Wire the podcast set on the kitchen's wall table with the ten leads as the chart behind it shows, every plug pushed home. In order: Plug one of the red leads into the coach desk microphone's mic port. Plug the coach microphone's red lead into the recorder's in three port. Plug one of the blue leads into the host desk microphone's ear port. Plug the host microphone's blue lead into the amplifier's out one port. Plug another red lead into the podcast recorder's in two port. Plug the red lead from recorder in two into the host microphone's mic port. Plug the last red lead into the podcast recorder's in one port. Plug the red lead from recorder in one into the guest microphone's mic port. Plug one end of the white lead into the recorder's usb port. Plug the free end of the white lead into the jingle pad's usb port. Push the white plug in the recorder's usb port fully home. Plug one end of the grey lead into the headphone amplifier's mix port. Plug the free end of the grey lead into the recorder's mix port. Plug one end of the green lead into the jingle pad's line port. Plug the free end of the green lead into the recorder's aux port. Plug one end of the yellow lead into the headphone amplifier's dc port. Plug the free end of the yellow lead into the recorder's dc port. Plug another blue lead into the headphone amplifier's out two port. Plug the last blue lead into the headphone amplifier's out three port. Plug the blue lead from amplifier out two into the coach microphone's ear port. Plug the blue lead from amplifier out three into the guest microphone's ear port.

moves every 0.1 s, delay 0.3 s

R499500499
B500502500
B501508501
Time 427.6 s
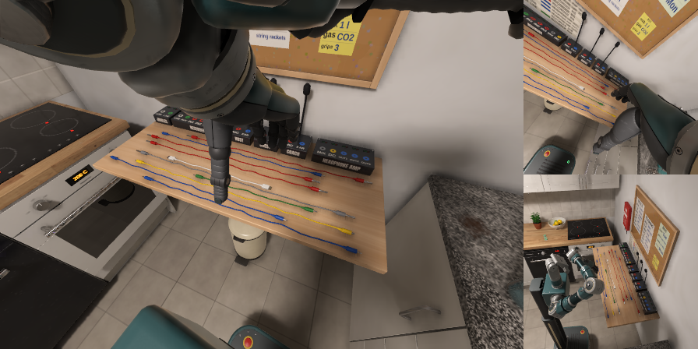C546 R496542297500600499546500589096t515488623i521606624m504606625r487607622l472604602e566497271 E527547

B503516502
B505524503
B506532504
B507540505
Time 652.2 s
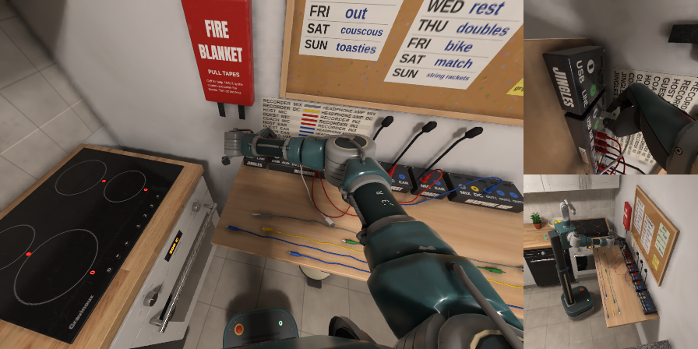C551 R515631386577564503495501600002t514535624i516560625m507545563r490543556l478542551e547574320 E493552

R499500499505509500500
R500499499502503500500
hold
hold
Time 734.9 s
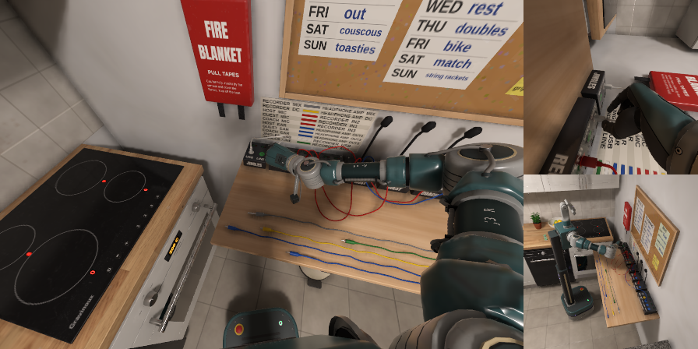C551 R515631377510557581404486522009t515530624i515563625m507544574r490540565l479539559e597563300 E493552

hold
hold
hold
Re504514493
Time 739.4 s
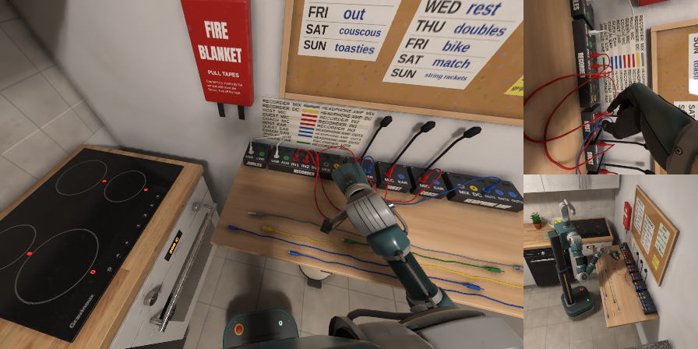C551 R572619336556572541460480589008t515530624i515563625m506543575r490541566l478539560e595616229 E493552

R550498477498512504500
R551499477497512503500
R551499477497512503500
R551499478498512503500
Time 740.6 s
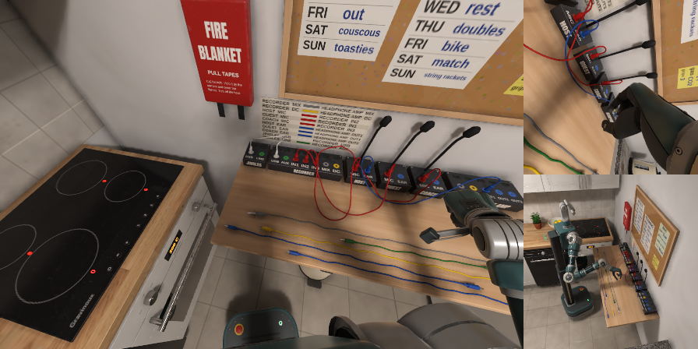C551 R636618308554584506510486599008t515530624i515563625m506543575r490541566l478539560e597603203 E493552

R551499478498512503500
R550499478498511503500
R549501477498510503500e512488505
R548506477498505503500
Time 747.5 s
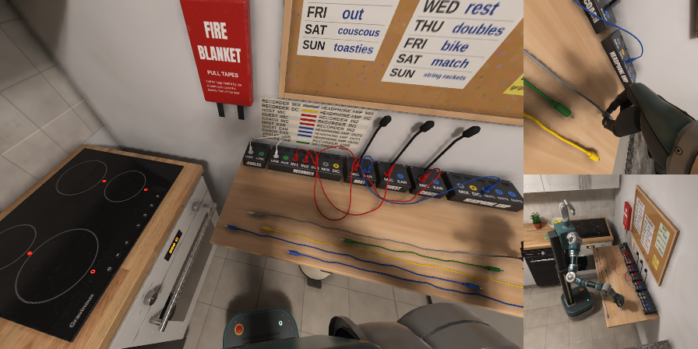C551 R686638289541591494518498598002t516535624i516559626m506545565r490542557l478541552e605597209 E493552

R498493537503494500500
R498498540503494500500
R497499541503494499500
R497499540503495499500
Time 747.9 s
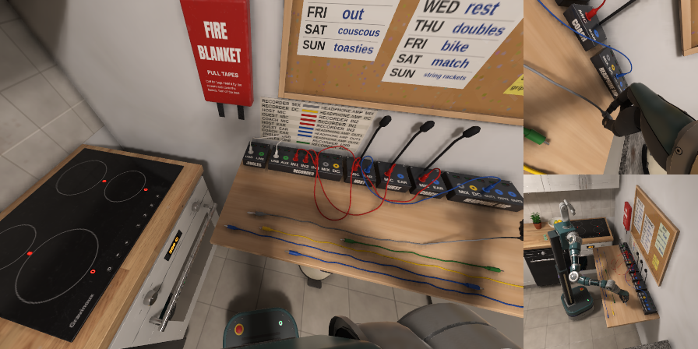C551 R685630302542591501510494599002t516535625i516559626m506544566r490542559l479541553e609594215 E493552

R497500540504495500500t501507498i501493498
R497500540504494500500t501508497i501492497m500501499
R497500539504494500500t501509497i501491497m500501498r499501499l500500499
R497501535503495499500t501510497i501490497r499501498l500500498
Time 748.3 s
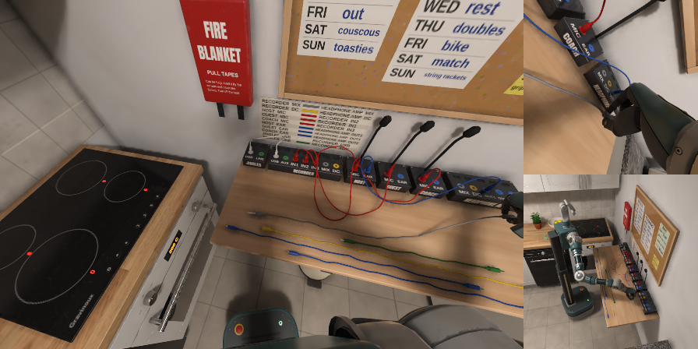C551 R685630320542590509502490599002t516535625i516559626m506544566r490542559l479541553e614591229 E493552

R497504529502496499500t501512496i502489496m500500498
R497505520502497500500r500501498
R498505510l500501499
R498504503501499500500t501508498i501493498
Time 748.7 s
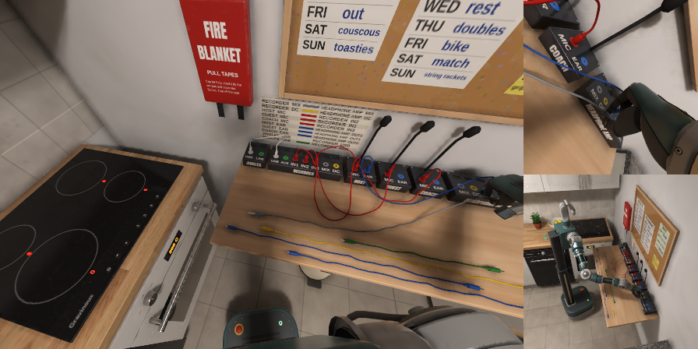C551 R685632335541590515495486599002t516535624i516558626m506545564r490543557l479541552e616589241 E493552

Rt500505499i500495499m500500501r500499500l500500501
Rm500500502r500499502
Rl501499502
Rm500500502r500499502
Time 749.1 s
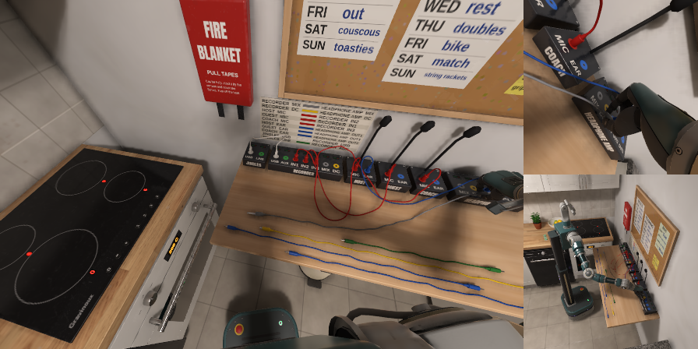C551 R685634338541590517493485599002t516535624i516559626m506545564r490543556l478542551e615590244 E493552

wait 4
R498499497
R497499496
hold
hold
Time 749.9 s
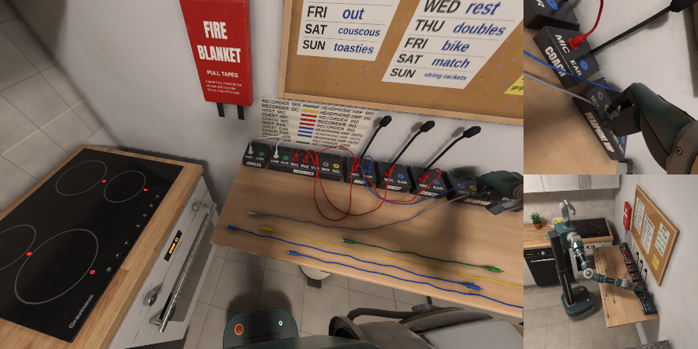C551 R685634338541590517493484599002t515535625i516559626m506544566r490542559l479541553e615590244 E493552

hold
R498502500i501495498m500500501r500500501l500500501
R497506502t501505499i501496499
R497507501500499499500m500499502l500499501
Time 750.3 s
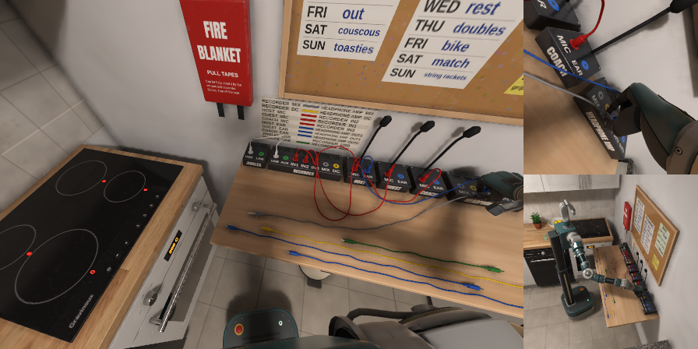C551 R684634338541590517493484599002t515535625i516559626m506544566r490542559l479541553e615590243 E493552

R497506500
R498504499
R498505498500501498500e500500501
R497505498500502493500t501504499r500500501l501500501
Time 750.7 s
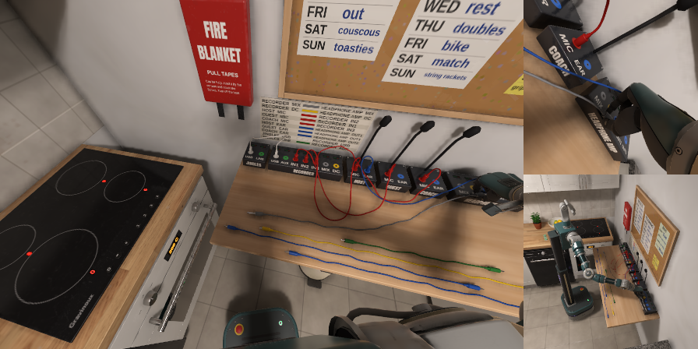C551 R684636339541589517492485598002t516535625i516560626m506544567r490542560l478540554e614591244 E493552

R496505498500502487500
R496505498501502484500t501503499m500500501
R496505498501503483500
R496504498501503484500r500499501l500500501
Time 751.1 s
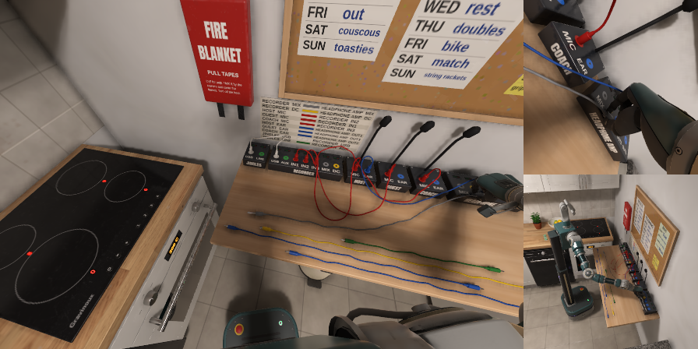C551 R684637339547586517492484598002t515535625i516560626m506543568r490541560l479540555e615592241 E493552

R496504498501502486500
Rm500500501
R498502498500501497500
hold
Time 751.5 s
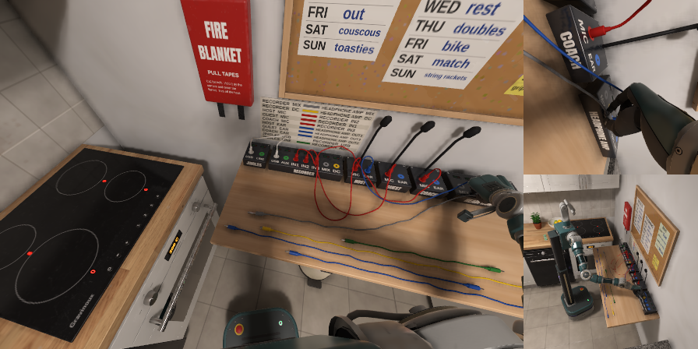C551 R684637339566573517492484598002t515535624i516560626m506543569r490541561l479540555e611598237 E493552

hold
R499500498t502504499i501493498
R499497498t502509497i501488496
R499493497t503515495i503483494m500500498r500501498l500501498
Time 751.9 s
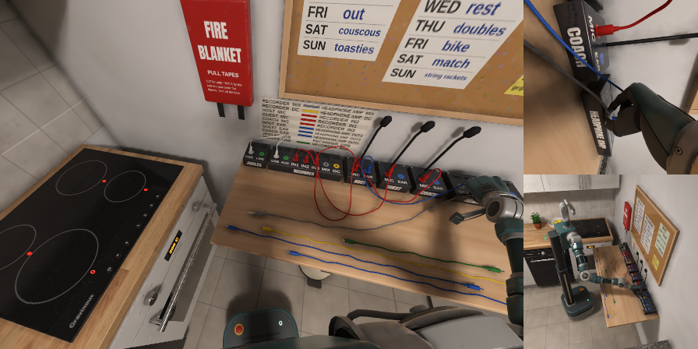C551 R684637339570570517492484598002t515535624i516560626m506543570r490541562l479540556e610600237 E493552

R498488495t502514495i503485494m500500497r500500497
R496483489t501509497i502490497l501501498
R494480481t500507498i500492498m500500497r500501497l500501498
R492478473501500499500m500500497l500501498
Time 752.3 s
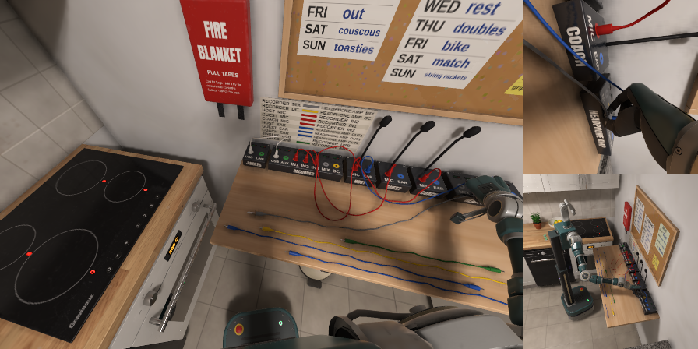C551 R684637338570570516493484598001t516535624i516559626m506543569r490541561l479540556e610600237 E493552

R492476469t501508498m500501498
R492477468500500500500t501510497i502490496m500501498r499501499l500500499
R493478471t501512496i502489496
R494483477t501513495i502487495r500501499l500500499
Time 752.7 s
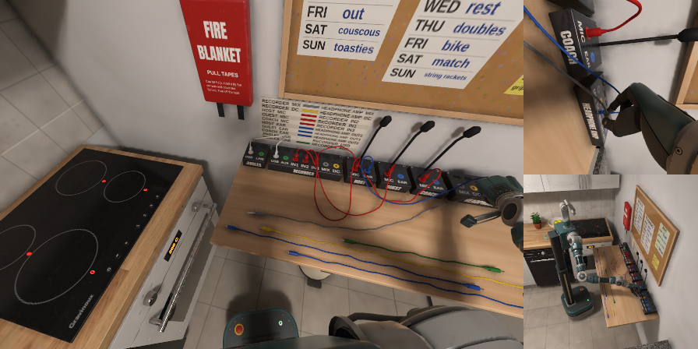C551 R681628330570569517492484598002t516535624i516559626m507544565r490542558l478542552e609599225 E493552

R495489485t501515495i502486495m500501499
R497494493t501513496i502487496
Rt501508498i501493498
hold
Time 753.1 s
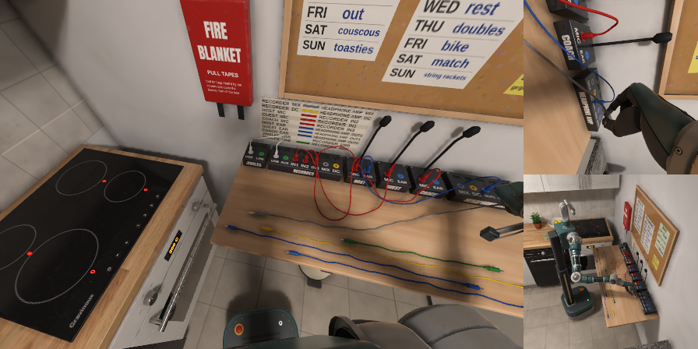C551 R679621320570570517492484598002t516535624i516559626m507545564r490543557l478542552e608598218 E493552

Ri501492497m500499500
hold
hold
hold
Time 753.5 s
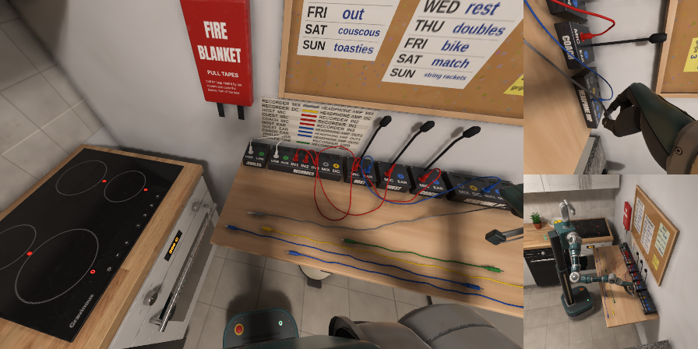C551 R679620319570570517492484598002t516535624i516559626m507546563r490543556l478542551e607597216 E493552

R499500501
hold
hold
hold
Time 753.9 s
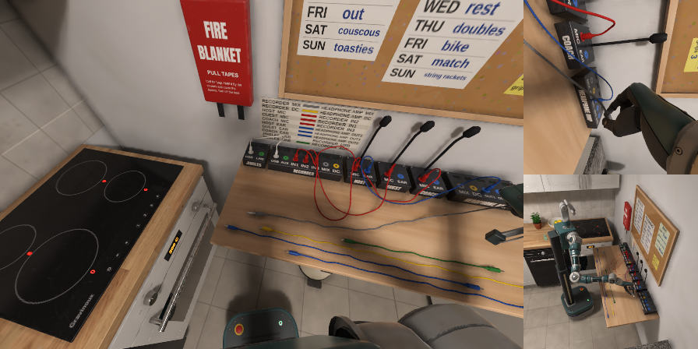C551 R679620319570570517492484598002t516535624i516559625m507545563r490543556l478542551e607598216 E493552

R498499500
R497499500 B500499500
R495500501 B499498500
R494500501 B498496500
R493500501 B497494500
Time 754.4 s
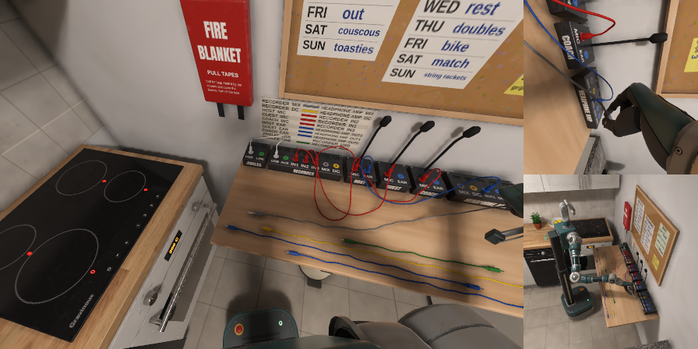C551 R679620319570570517492484598002t516535624i516559625m507545563r490543556l478542551e607598216 E493552

R491499501 B497491500
R489499502 B497490500
R488499503 B496489501
R486500503 B495488501
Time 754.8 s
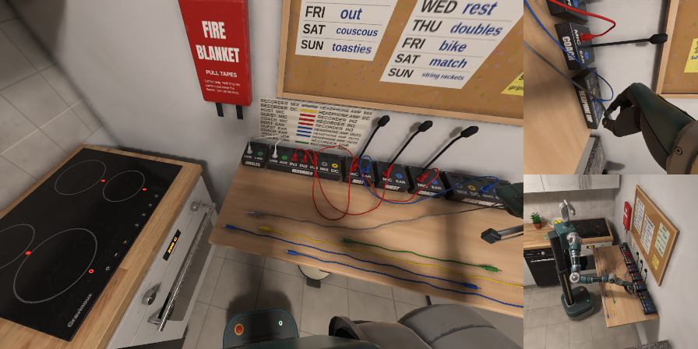C551 R677620320570570517492484598002t516535624i516559625m507545563r490543556l478542551e607599216 E493552

R484499503 B495486501
R484499503 B495485500
R484500504 B494485500
R483500504 B494484500
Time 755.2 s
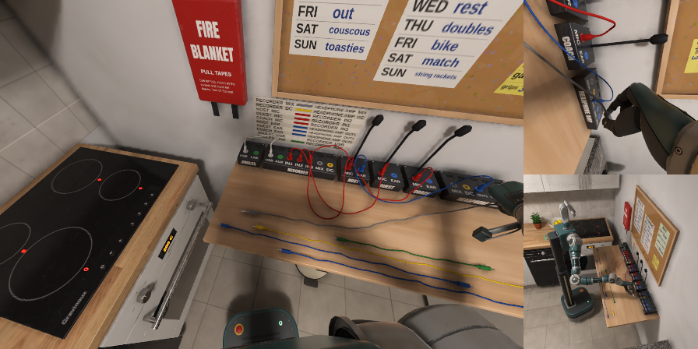C551 R672620321570570517492484598002t516535624i516559625m507545563r490543556l478542551e605601216 E493552

R483499503 B494484500
R482499503t499508498i501492498m500500501l501500501 B494484500
R483500504 B494484501
R483499504 B494484501
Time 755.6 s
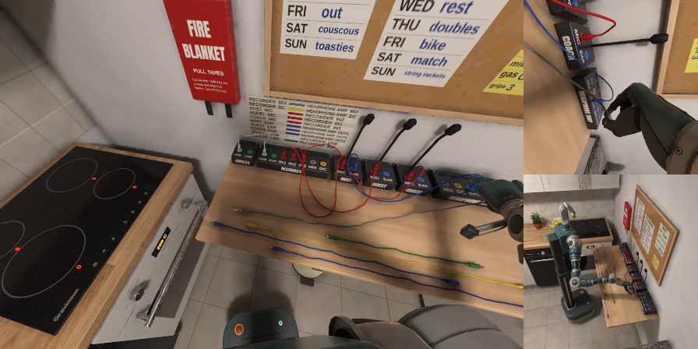C551 R666620322570569517492484598002t516535624i516559625m507545563r490543556l478542551e602603216 E493552

R484499504 B494485501
R484500503 B494486500
R485499502 B495487500
R487499502 B496488500
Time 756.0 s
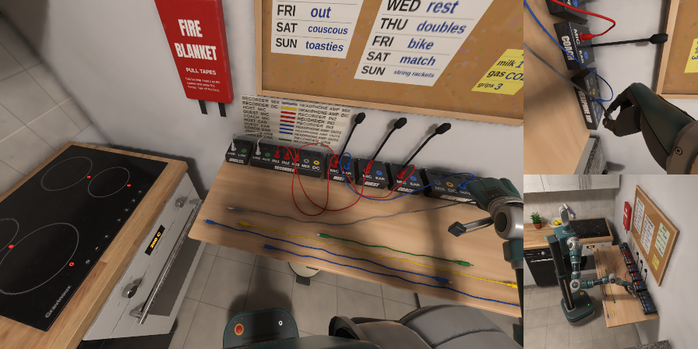C551 R659620324570570517492484598002t515535624i516559626m507545564r490543556l478542552e600607217 E493552

R488500503 B496489500
R489500503t502508497 B496491500
R491499502 B497492500
R493499501 B498494500
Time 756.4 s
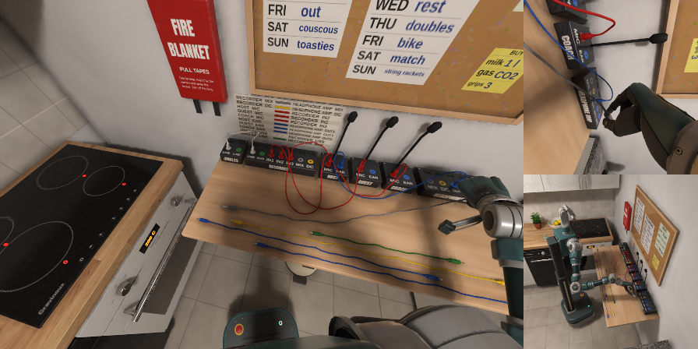C551 R653620325570570517492484598002t515535624i516559626m507545564r490543556l478542552e599609217 E493552

R495500501 B499496500
R497500500
hold
hold
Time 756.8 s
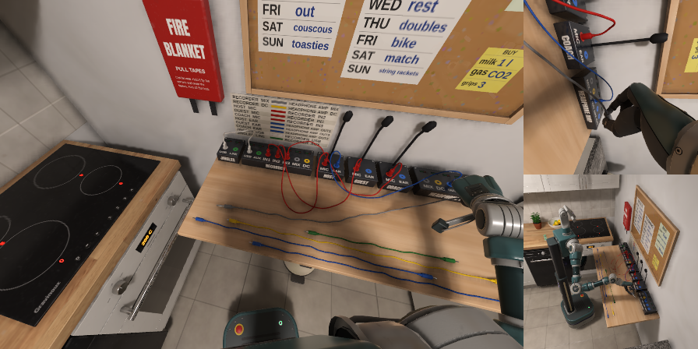C551 R651620326570570517492484598002t516535624i516560626m507545564r490543556l478542552e598610218 E493552

R499499500
hold
hold
hold
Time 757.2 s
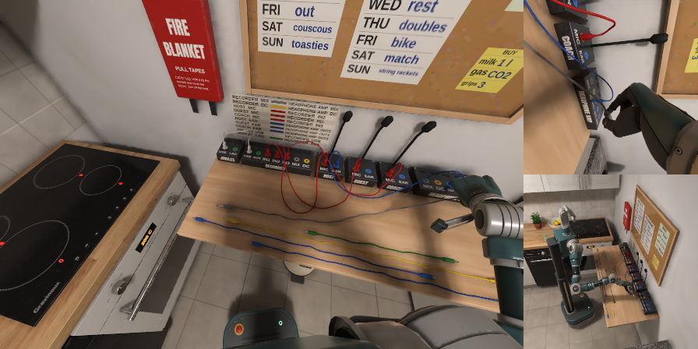C551 R651620326570570517492484598002t516535624i516560626m507545564r490543556l478542552e598610217 E493552

R499499501501501502500
R499499502503503504500
R500499504506506508500
R500500505508508511500
R501500506509510513500
R501500507510510514500
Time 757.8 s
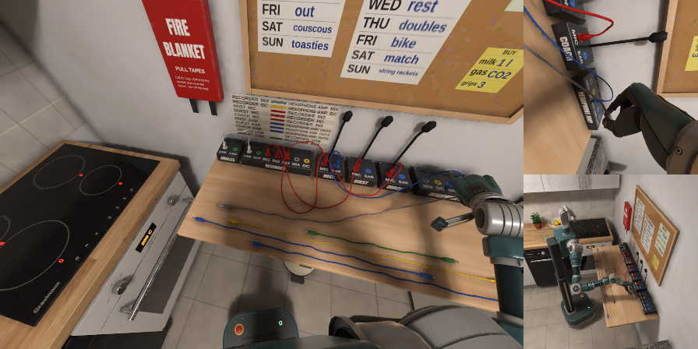C551 R651620327567572517496481598002t516535624i516560626m507545564r490543556l478542552e597611220 E493552

R501499507510510514500
R500500506510510514500
R500499507510511514500
R500500507510511514500
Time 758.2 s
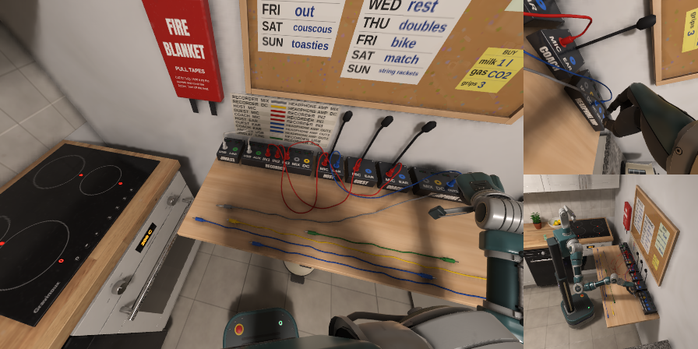C551 R651620329555581519513469594002t516535624i516560626m507545564r490543556l478542552e593616226 E493552

R500500507510510514500t500507498
R500501506510510514500
R500501505510511514500
R500501505510511514500
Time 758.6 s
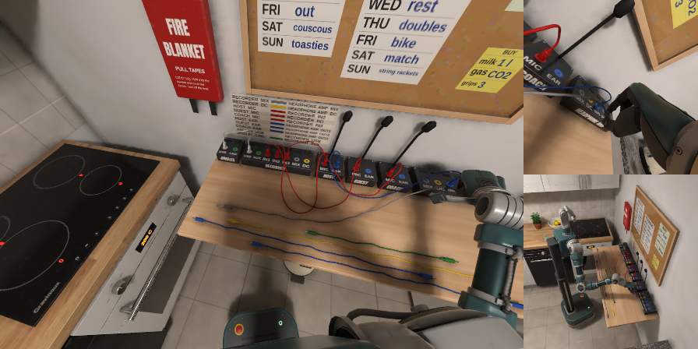C551 R651621333541588523534461586002t516535624i516560626m507545564r490543556l478542552e589621234 E493552

R500501506510510514500
R500501506510510514500
R500501505510510514500
R501500505510511514500
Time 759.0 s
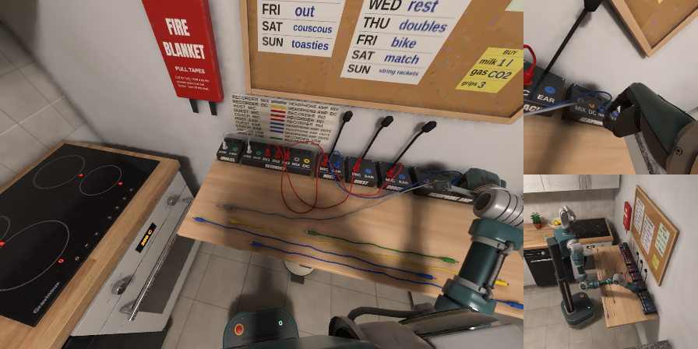C551 R651621336527591531554459574002t515535624i516559626m507545564r490543556l478542552e584624241 E493552

R501500506510511514500
R501501506510510514500
R501501505510510514500
R500501505510510514500
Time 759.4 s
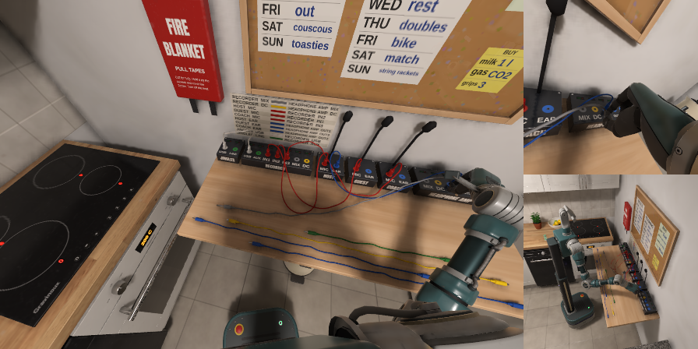C551 R651622339513590541572463559002t515535624i516559626m507545564r490543556l478542552e579626249 E493552

R500500505510511514500
R500501505510511514500
R501501506510510514500
R501501505510510514500
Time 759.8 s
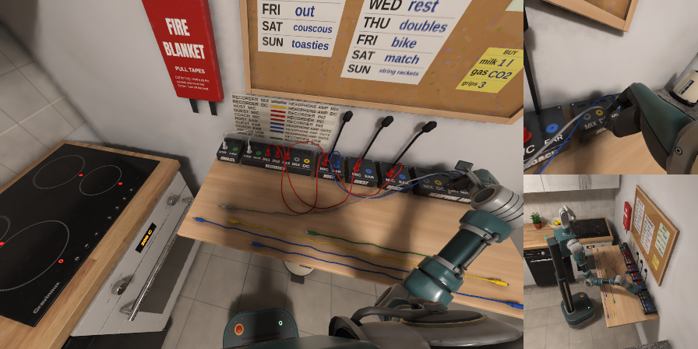C551 R652622342502585553586472543002t515535624i516559626m507545564r490543556l478542552e574627257 E493552

R501501505509510513500
R500501504508510512500
R499500504506507510500
R499500502505505507500
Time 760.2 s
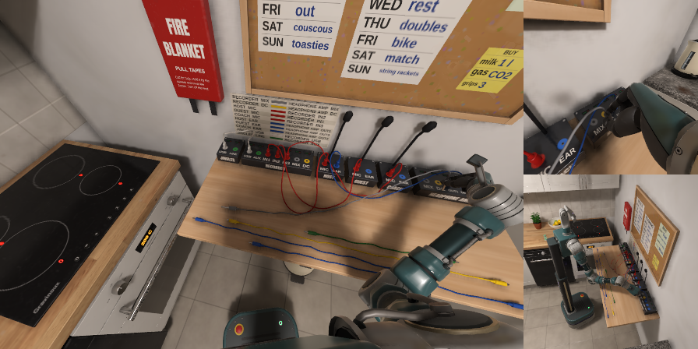C551 R652622344495577563594484528002t515535624i516559626m507545564r490543556l478542552e571627263 E493552

hold
hold
Rt502507498
hold
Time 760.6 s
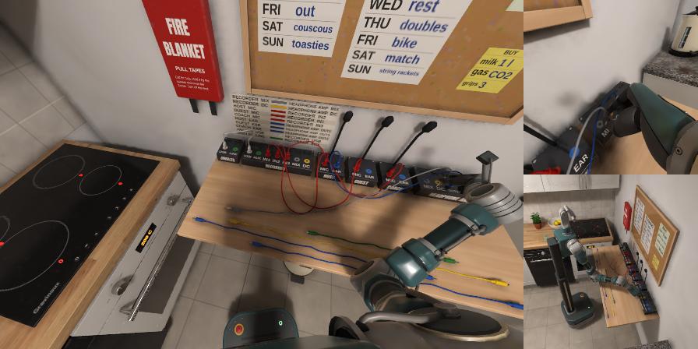C551 R653623347491570571598495517002t515535624i516559626m507545564r490543556l478542552e568626268 E493552

hold
hold
hold
hold
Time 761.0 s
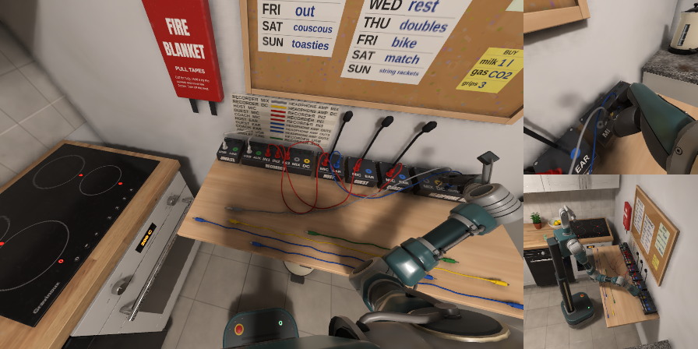C551 R653623347491570571599496516002t515535624i516559626m507545564r490543556l478542552e567626269 E493552

hold
R500498498
hold
hold
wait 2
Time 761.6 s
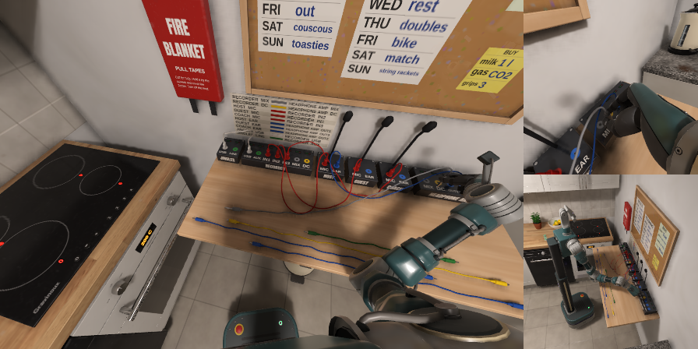C551 R653622346491570571599496516002t515535624i516559626m507545564r490543556l478542552e568626269 E493552

hold
hold
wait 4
R498499500
R498500506502500501500t502511497i502488496
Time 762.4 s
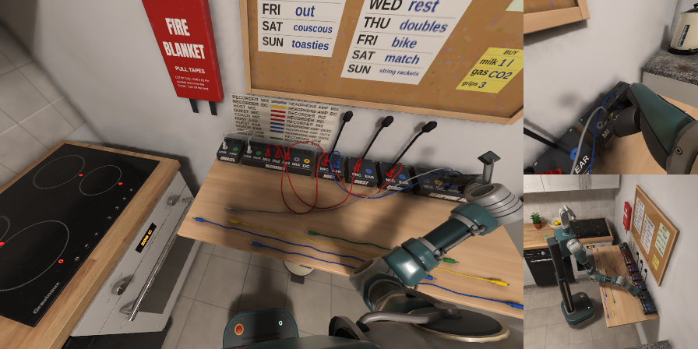C551 R653622346491570571599496516002t515535624i516559626m507545564r490543556l478542552e568626269 E493552

R497501513505500501500t502514496i502485495m500500499
R496502519506500502500l500500499
R495503519506500501500
R497504512504500501500t501515495i503485494
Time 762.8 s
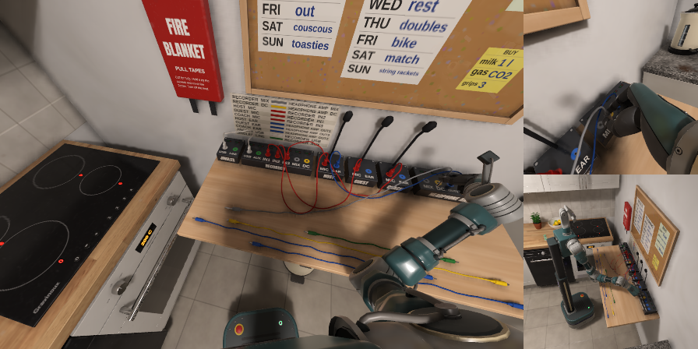C551 R653623348491568572599496516002t515535624i516559626m507545564r490543556l478542552e567626270 E493552

R498506504
R499504499
hold
hold
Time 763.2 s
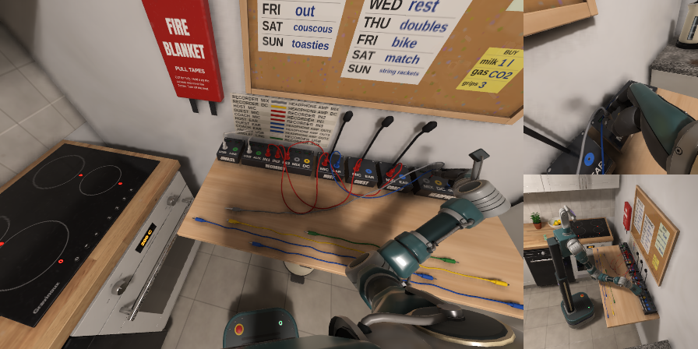C551 R652624355489563577599497516001t515535624i516559626m507545563r490543556l478542551e566625272 E493552

hold
R500500499500500501500
R500502499499500503500
R500503499
R499503499
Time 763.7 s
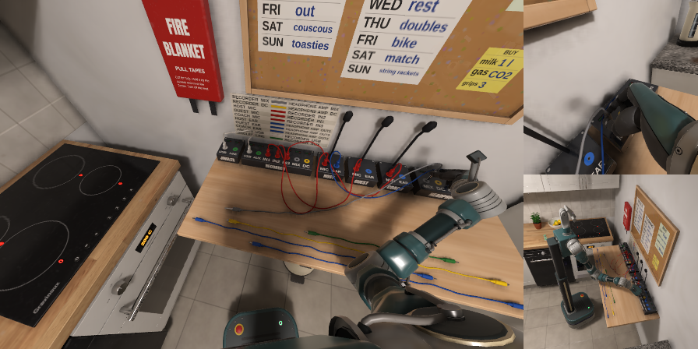C551 R651625355489563577599497516001t515535624i517559626m507545563r490543556l478542551e566625272 E493552

R498503499
R498503499
R499502499
hold
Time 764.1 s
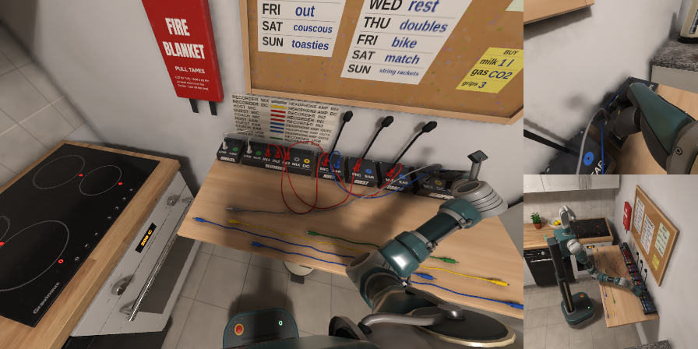C551 R652627355488563576599500516001t515535624i517558625m507545563r490543556l478542551e566625272 E493552

hold
hold
R499502499
R499506499
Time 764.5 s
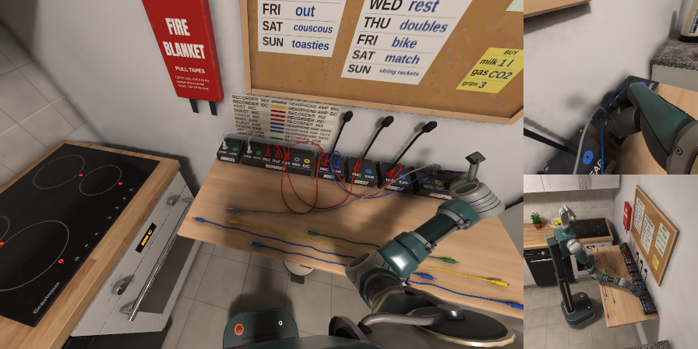C551 R652628355488564576599500516001t515535624i517558625m507545563r490543556l478542551e566625272 E493552

R499509499
R499509499
R498510499t501518494i502482493
R498512499t501521492i503479491
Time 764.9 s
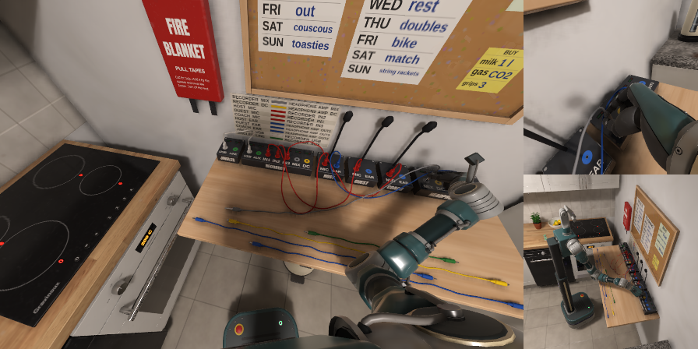C551 R652629355488563576599500516001t515535624i517558625m507545563r490543556l478542551e566625272 E493552

R498511499t502524491i504476490
R497514499t502527489i505474488
R497515499t502529487i505471486
R497517499t502530486i506470485
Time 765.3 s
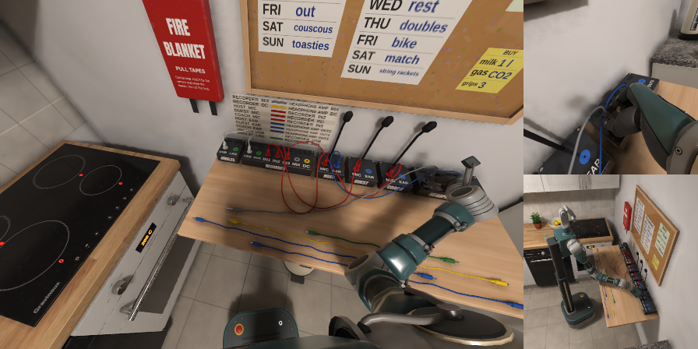C551 R652631355488563577599499516001t516535624i516558625m507545563r490543556l478542551e565626272 E493552

R497514500
hold
R497503500
R497499500
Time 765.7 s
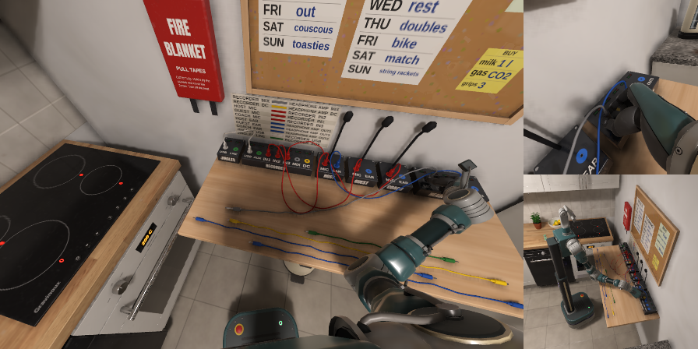C551 R652635355488563577599499516000t518536624i516558625m507545563r490543556l478542551e565626271 E493552

R497498500
hold
hold
R498499499
